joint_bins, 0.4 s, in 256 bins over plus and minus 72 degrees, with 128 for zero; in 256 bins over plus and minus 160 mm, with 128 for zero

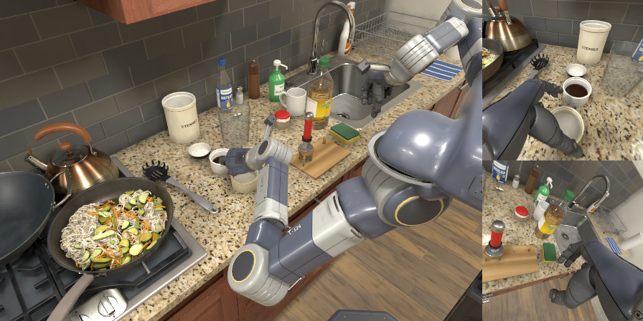R joints 43 101 -78 134 74 -115 125, 360 -190 249, 5 -1 -100, 77 -64 4, 49, tips 15 14 124, 24 79 125, 6 79 125, -10 41 66, -22 39 59. L joints 50 48 -89 101 11 -63 102, 569 121 91, 34 -48 -81, -82 -58 0, 96, tips 15 12 123, 24 -105 125, 6 -106 126, -9 -40 66, -21 -39 60. Torso joints 695. Base. Camera -38 622 759, 60 -48 -64, -66 -75 -4

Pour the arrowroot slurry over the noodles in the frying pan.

128 128 128 128 128 128 128 131 128 128 128 128 128 128 128 128 128 128 128 128 128 128 128 130 122 121 120 120 138 131 255 128 128 128 128 128 128 128 128 128 128 128 128 128 128 128 128 128 128 128
